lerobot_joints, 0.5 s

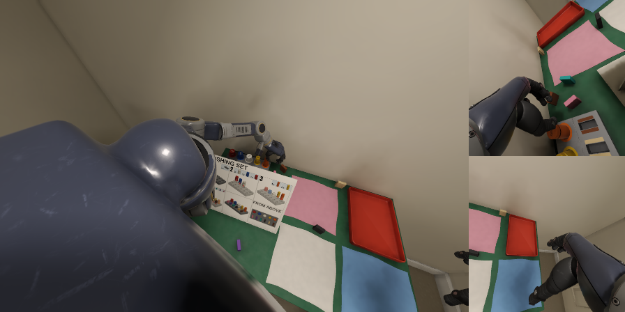R joints 60 57 -63 119 44 -98 34, 461 -239 377, 0 0 -100, 100 0 0, 96, tips 15 -12 123, 21 106 124, 4 106 125, -13 107 122, -28 104 102. L joints 60 64 -101 59 107 -42 -67, 552 322 125, 6 3 -100, -65 76 -1, 31, tips 15 -24 124, 24 -70 125, 7 -69 125, -10 -40 66, -21 -39 60. Torso joints 730. Base. Head 52 52. Camera 80 60 804, 38 48 -79, 79 -62 0
{"right_j1.pos": 59.7, "right_j2.pos": 56.6, "right_j3.pos": -62.6, "right_j4.pos": 119.2, "right_j5.pos": 43.6, "right_j6.pos": -97.8, "right_j7.pos": 33.9, "right_grip.pos": 100, "right_thumb_x.pos": 14.9, "right_thumb_y.pos": -12.0, "right_thumb_z.pos": 123.1, "right_index_x.pos": 21.1, "right_index_y.pos": 105.6, "right_index_z.pos": 124.2, "right_middle_x.pos": 3.9, "right_middle_y.pos": 106.3, "right_middle_z.pos": 125.3, "right_ring_x.pos": -12.5, "right_ring_y.pos": 106.7, "right_ring_z.pos": 121.6, "right_little_x.pos": -28.2, "right_little_y.pos": 104.4, "right_little_z.pos": 102.2, "left_j1.pos": 59.9, "left_j2.pos": 63.8, "left_j3.pos": -101.4, "left_j4.pos": 58.6, "left_j5.pos": 107.4, "left_j6.pos": -42.5, "left_j7.pos": -67.1, "left_grip.pos": 32, "left_thumb_x.pos": 15.1, "left_thumb_y.pos": -23.9, "left_thumb_z.pos": 124.3, "left_index_x.pos": 23.7, "left_index_y.pos": -69.7, "left_index_z.pos": 125.2, "left_middle_x.pos": 6.7, "left_middle_y.pos": -69.5, "left_middle_z.pos": 124.9, "left_ring_x.pos": -9.8, "left_ring_y.pos": -40.2, "left_ring_z.pos": 65.8, "left_little_x.pos": -21.5, "left_little_y.pos": -39.0, "left_little_z.pos": 59.8, "t1.pos": 730.3, "forward.pos": 0.0, "left.pos": 0.0, "turn_left.pos": 0.0, "pan.pos": 51.9, "tilt.pos": 52.1}

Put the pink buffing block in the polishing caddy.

{"right_j1.pos": 59.6, "right_j2.pos": 56.7, "right_j3.pos": -62.4, "right_j4.pos": 119.3, "right_j5.pos": 43.7, "right_j6.pos": -98.0, "right_j7.pos": 34.0, "right_grip.pos": 100, "right_thumb_x.pos": 14.9, "right_thumb_y.pos": -12.0, "right_thumb_z.pos": 123.1, "right_index_x.pos": 21.1, "right_index_y.pos": 105.6, "right_index_z.pos": 124.3, "right_middle_x.pos": 3.9, "right_middle_y.pos": 106.3, "right_middle_z.pos": 125.3, "right_ring_x.pos": -12.6, "right_ring_y.pos": 106.7, "right_ring_z.pos": 121.6, "right_little_x.pos": -28.2, "right_little_y.pos": 104.3, "right_little_z.pos": 102.2, "left_j1.pos": 56.2, "left_j2.pos": 63.0, "left_j3.pos": -104.0, "left_j4.pos": 58.5, "left_j5.pos": 107.4, "left_j6.pos": -39.9, "left_j7.pos": -60.4, "left_grip.pos": 10, "left_thumb_x.pos": 15.9, "left_thumb_y.pos": -33.4, "left_thumb_z.pos": 122.1, "left_index_x.pos": 23.2, "left_index_y.pos": -64.7, "left_index_z.pos": 124.4, "left_middle_x.pos": 6.1, "left_middle_y.pos": -65.1, "left_middle_z.pos": 124.1, "left_ring_x.pos": -9.7, "left_ring_y.pos": -40.2, "left_ring_z.pos": 64.3, "left_little_x.pos": -20.8, "left_little_y.pos": -39.1, "left_little_z.pos": 58.1, "t1.pos": 729.7, "forward.pos": 0.1, "left.pos": 0.0, "turn_left.pos": 0.0, "pan.pos": 51.9, "tilt.pos": 52.1}
